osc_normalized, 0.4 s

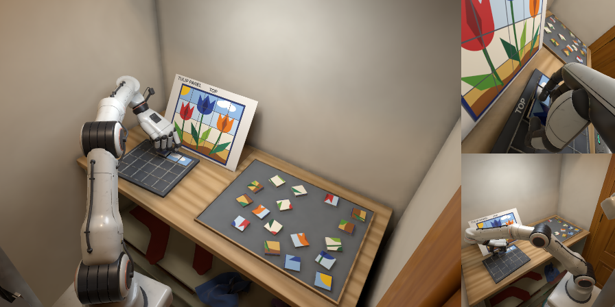R 647 196 37, 0 0 -100, -10 -99 0, 24, tips 24 35 155, 24 98 157, 9 64 89, -15 60 80, -31 60 73. Base. Camera -213 -435 858, 73 28 -62, 39 -92 4

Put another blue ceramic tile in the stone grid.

[0.011, -0.005, -0.050, 0.005, 0.013, -0.014, 0.87, 0.000, 0.000, 0.000, 0.000, 0.000, 0.000, 0.000, 0.000, 0.000, 0.000, 0.000, 0.000, 0.000, 0.000, 0.000, 0.000, 0.000, 0.000]
